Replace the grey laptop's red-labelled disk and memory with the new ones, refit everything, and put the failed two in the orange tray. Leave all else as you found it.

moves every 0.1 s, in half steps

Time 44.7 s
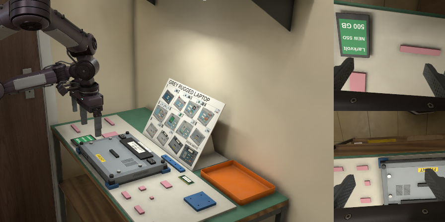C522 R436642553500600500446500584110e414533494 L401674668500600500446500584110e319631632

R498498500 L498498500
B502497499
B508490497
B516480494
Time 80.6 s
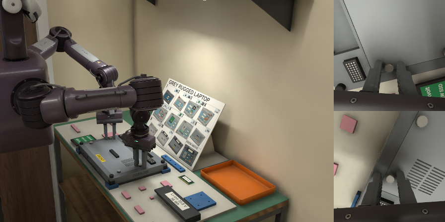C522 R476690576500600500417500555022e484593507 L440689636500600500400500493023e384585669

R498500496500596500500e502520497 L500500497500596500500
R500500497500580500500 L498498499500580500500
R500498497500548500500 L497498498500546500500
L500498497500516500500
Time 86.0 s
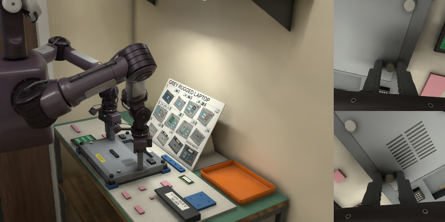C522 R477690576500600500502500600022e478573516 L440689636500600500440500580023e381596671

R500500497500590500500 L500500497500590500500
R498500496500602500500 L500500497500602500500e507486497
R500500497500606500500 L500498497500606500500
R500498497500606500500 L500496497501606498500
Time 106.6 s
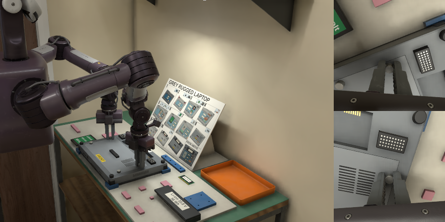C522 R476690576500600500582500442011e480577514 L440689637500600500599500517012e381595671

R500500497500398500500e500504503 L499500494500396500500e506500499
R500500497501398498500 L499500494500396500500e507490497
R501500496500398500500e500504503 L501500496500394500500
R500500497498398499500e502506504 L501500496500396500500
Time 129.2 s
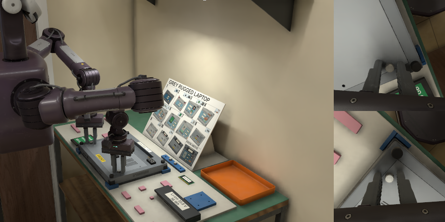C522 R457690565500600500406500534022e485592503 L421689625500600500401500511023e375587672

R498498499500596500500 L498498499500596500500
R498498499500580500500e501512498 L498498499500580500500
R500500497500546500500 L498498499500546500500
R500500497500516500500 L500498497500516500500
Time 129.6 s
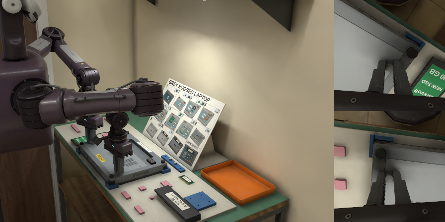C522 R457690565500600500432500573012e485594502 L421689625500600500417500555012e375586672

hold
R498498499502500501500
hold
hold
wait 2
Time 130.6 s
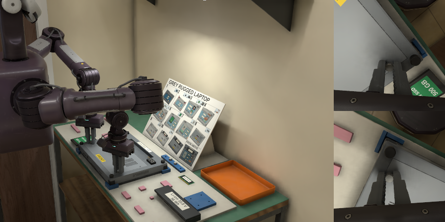C522 R457690565500600500411500546011e485593503 L421689625500600500403500525012e375586672

R498498499500394500500 L500500497500394500500
R498498499500394500500e497478508 L500500497500392500500
R498500499500394500500 L500500497500392500500
R500500497500392500500e494478508 L500500497500392500500e504506501
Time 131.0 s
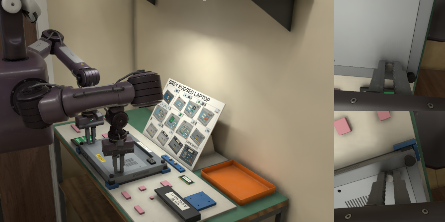C522 R457690565500600500405500470011e484588504 L421689625500600500415500448012e374589672

R500500497500392500500 L500500497500392500500
R501500498500394500500 L500500497500392500500
R501500498500394500500e494474508 L500500497500394500500
R501500498500392500500 L500500497500394500500
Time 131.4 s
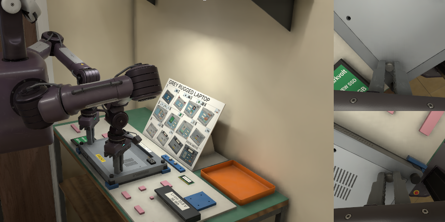C522 R457690565500600500466500406011e483583506 L421689625500600501489501401012e374591673

R500500500500394500500 L500500497500394500500e502506501
R500500500500394500500 L501500498500392500500
R500500500501392498500 L501500498498392499500
R502500501501394498500e489474512 L501500498498394499500e498506503
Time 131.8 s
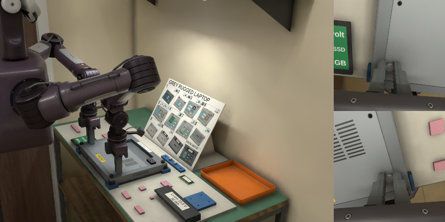C522 R457689564500600500545500410011e481578508 L421689625500600500564500423012e373593673

R502500501500394500500 L501500498500394500500
R502500501500394500500 L501500498501394498500
R500500503500392500500e489476515 L500500500501392498500
R500500503503392500500 L498500499500392500500
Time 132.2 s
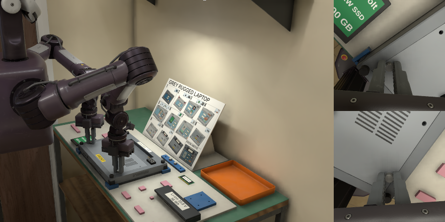C522 R457689564500600499596500470011e479572511 L421689625500600500600500494012e373594673

R499500502503394500500 L498500499500392500500e499504502
R499500502500394500500e495492506 L498500499500394500500
R499500502500394500500 L498500499500394500500
R499500502502392501500e504506498 L498500499501392498500e500506500
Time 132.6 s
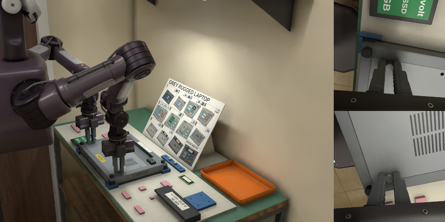C522 R457689564500600499592500539011e477569513 L421689625500600500580500560012e372596673

R499500502502392501500 L498500499500392500500
R499500502502394501500e502504501 L498500499500394500500
R497500500500394500500e503508500 L498500499500394500500
R497500500500394500500 L498500499500396500500
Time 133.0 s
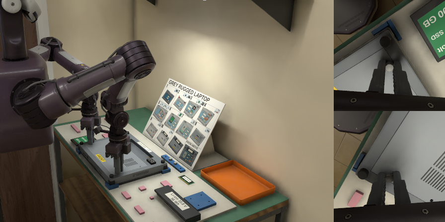C522 R457689564500600500535500594011e477570513 L421689625500600500512500599012e372597674

R497500500500404500500 L498500499500404500500
R497500500500420500511 L498500499500420500511e503500500
R497500500500452500500 L498500499500452500500
hold
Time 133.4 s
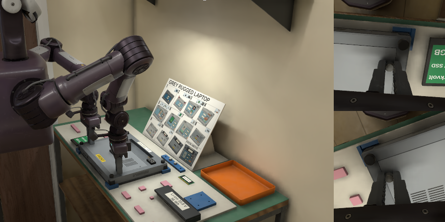C522 R457689565500600500471500596011e475567515 L421689625500600500449500586012e372598674

hold
hold
hold
hold
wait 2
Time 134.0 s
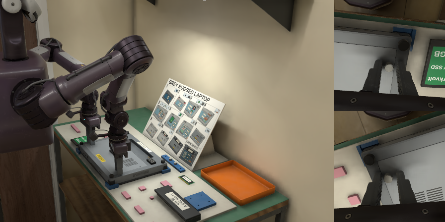C522 R457690565500600500468500595022e475567515 L421689625500600500447500585023e372598674

hold
L501500496
hold
L500498497
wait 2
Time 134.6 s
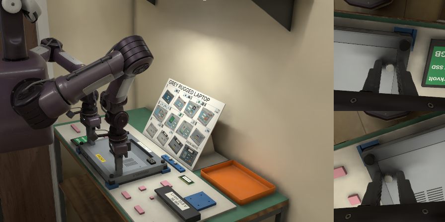C522 R457690565500600500468500595022e475567515 L421689625500600500447500585023e372598674

R500498497502534501500 L498498499500534500500
R500498497502568501500 L500498497500568500500
R500500497500590500500 L500500497500590500500e510478497
R498500499500602500500e511522491 L500500497500602500500
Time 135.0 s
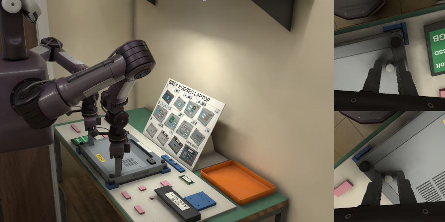C522 R457689565500600500501500600022e478570512 L421689625500600500478500597023e373596673

R498500499500606500500 L501498498500606500500
R498500499500606500500 L498498499500606500500e507490497
R500500497500606500500 L498498499501606498500
R500498497500606500500 L500498497501606498500
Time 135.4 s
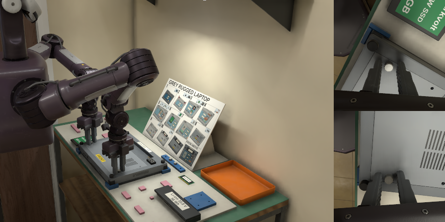C522 R457690565500600500579500561022e480575510 L421689625500600500562500578023e373593673

R500498497500608500500 L500500497500608500500e507490497
R498500499500608500500 L500498497500608500500
R498500499500606500500e506522495 L500498497500606500500
R498500499500606500500 L498498499500606500500
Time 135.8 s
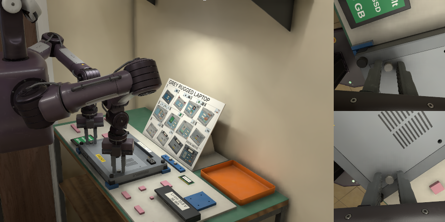C522 R457690565500600500599500485022e482581507 L421689625500600500600500509023e374592673

R500498497500606500500 L498498499500606500500
R498498496500608500500e505524494 L498498499500608500500
R498500499500608500500 L498500499500608500500
R498500499500606500500 L498500499500606500500
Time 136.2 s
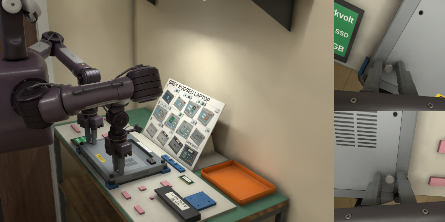C522 R457690565500600500557500418022e484586505 L421689625500600500575500434023e374591673

R500500497500606500500e504520495 L500498497501606498500
R500498497500606500500 L500498497501606498500
R498498499500606500500 L500498497500606500500e507488497
R498500499500606500500 L498498499500606500500
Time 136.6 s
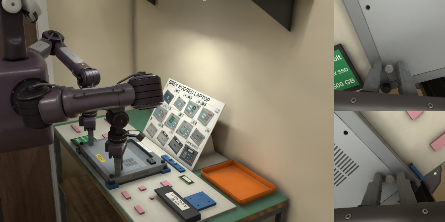C522 R457689565500600500480500402022e485590503 L421689625500600500504500400023e375589672

R500500497500606500500 L498498499500608500500
R498500499500608500500e501510498 L497500498500608500500e505488496
R498498499500608500500e498490506 L500500497500606500500
R498498499500606500500 L500498497500606500500e503498500
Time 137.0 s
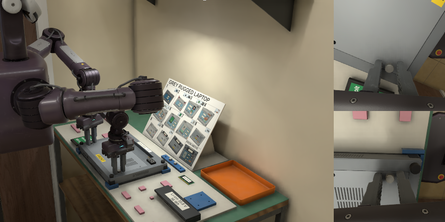C522 R457690565500600500415500447022e485592503 L421689625500600500430500428023e376586672

R500498497500606500500e500510500 L498498499500606500500
R500500497500606500500e500496503 L498498499500606500500e500508500
R498498499500606500500e499492504 L500498497500608500500
R498498499500606500477 L498500499500606500477e503506500
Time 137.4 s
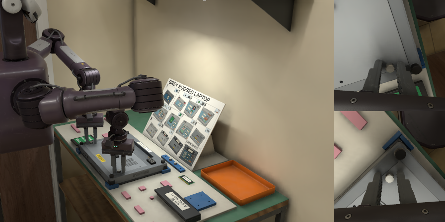C522 R457689565500600500403500524022e485592503 L421689625500600500400500501023e375587672

R498500499500596500500 L498498499500596500500
R500500497500580500500 L498498499500580500500
R500500497502548501500 L498498499500546500500
L498498499500516500500
